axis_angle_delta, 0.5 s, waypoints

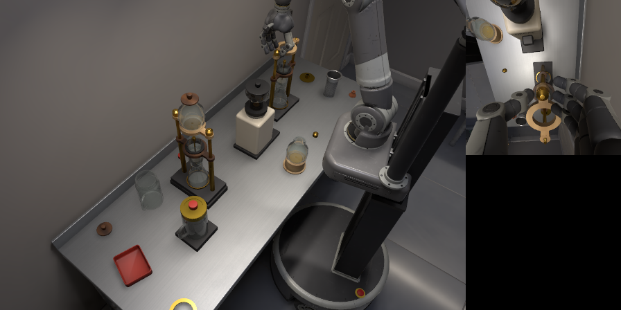R 495 -286 1156, 0 0 -100, 94 -35 0, 34, tips 0 -30 176, 30 27 178, 0 28 178, -30 27 178. Base. Camera 123 1011 2064, 26 -59 -77, -91 -41 1

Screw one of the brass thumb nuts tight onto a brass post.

position: -0.1 0.2 0.0; rotation: 0.00 0.00 1.00 57.3; gripper: 3.5; thumb: 0.0 0.0 0.0; index: 0.0 0.0 0.0; middle: 0.0 0.0 0.0; ring: 0.0 0.0 0.0
